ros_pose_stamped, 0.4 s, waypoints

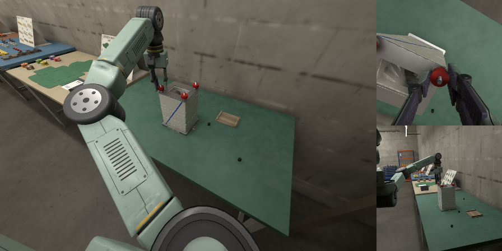R 747 306 251, 0 0 -100, -20 98 0, 30. Base. Camera 233 22 571, 67 20 -71, 28 -96 0
pose: {position: {x: 0.7472, y: 0.3058, z: 0.2513}, orientation: {x: 0.103, y: -0.995, z: 0.001, w: 0.002}}
gripper: {position: 0.0297}
base: {forward: 0.0000, left: 0.0000, turn_left: 0.000}

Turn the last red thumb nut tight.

pose: {position: {x: 0.7480, y: 0.3069, z: 0.2513}, orientation: {x: 0.103, y: -0.995, z: 0.000, w: -0.003}}
gripper: {position: 0.0447}
base: {forward: 0.0002, left: 0.0001, turn_left: 0.000}
